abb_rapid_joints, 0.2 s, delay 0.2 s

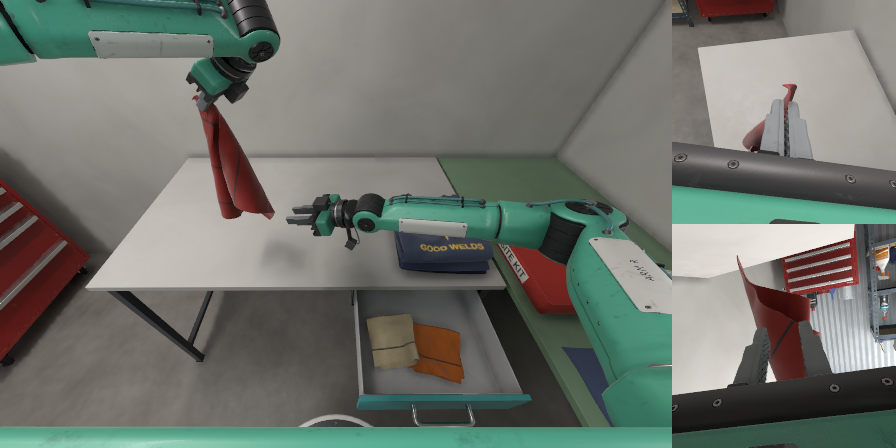R joints 78 28 -97 98 76 -7 1, 617 111 1019, 29 91 -30, -95 30 0, 29. L joints 127 26 -117 88 78 -107 -64, 679 275 1281, 31 70 -64, 92 -38 3, 2. Torso joints 676. Base. Head 0 45. Camera 138 0 1469, 70 0 -71, 0 -100 0
T_ROB_R: MoveAbsJ [77.7,27.7,-96.6,98.4,76.4,-7.2,0.6], vmax, fine, tool0;
T_ROB_R: g_MoveTo 29.4;
T_ROB_L: MoveAbsJ [126.6,26.3,-116.7,88.3,77.8,-106.8,-63.8], vmax, fine, tool0;
T_ROB_L: g_MoveTo 1.9;
Set_torso [676.1];
Set_base [0.0,0.0,0.0];
Set_head [0.1,45.0];

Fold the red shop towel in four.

T_ROB_R: MoveAbsJ [77.7,27.7,-96.5,98.4,76.3,-7.3,0.6], vmax, fine, tool0;
T_ROB_L: MoveAbsJ [128.6,20.9,-123.0,78.5,92.0,-110.4,-55.7], vmax, fine, tool0;
T_ROB_L: g_MoveTo 2.5;
Set_base [0.1,0.0,0.0];
